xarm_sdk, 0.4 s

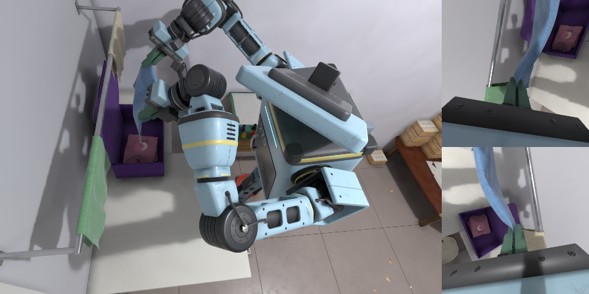R 492 -168 595, 70 15 -70, 71 -1 71, 2. L 492 36 595, 70 -16 -70, -71 0 -71, 2. Base. Camera 419 498 1139, -18 -54 -82, -98 12 13
right.set_servo_cartesian([491.8, -167.7, 594.9, 134.6, -6.6, 95.9])
right.set_gripper_position(17)
left.set_servo_cartesian([491.7, 36.4, 595.0, -134.5, -6.4, -96.3])
left.set_gripper_position(19)
base.move(0.0, 0.0, 0.0)

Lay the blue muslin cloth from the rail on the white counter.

right.set_servo_cartesian([475.8, -162.5, 558.6, 137.7, -7.0, 93.7])
right.set_gripper_position(0)
left.set_servo_cartesian([484.9, 40.5, 558.2, -137.4, -6.8, -97.8])
left.set_gripper_position(36)
base.move(0.1, -0.1, 0.0)
